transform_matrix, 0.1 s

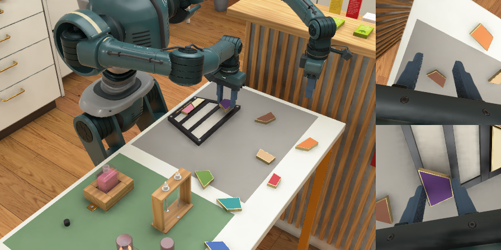R 316 135 46, 0 0 -100, -100 3 0, 40. L 563 227 137, 1 0 -100, 20 -98 0, 48. Base. Camera 917 -964 911, -45 65 -61, 82 57 0
right matrix: -0.028 -1.000 0.001 0.316 -1.000 0.028 -0.001 0.135 0.001 -0.001 -1.000 0.046; gripper: 0.040
left matrix: 0.980 0.201 0.008 0.563 0.201 -0.980 -0.001 0.227 0.007 0.002 -1.000 0.137; gripper: 0.048
base: 0.000 0.000 0.000

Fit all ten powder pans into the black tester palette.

right matrix: -0.028 -1.000 -0.007 0.313 -1.000 0.029 -0.005 0.134 0.006 0.007 -1.000 0.037; gripper: 0.032
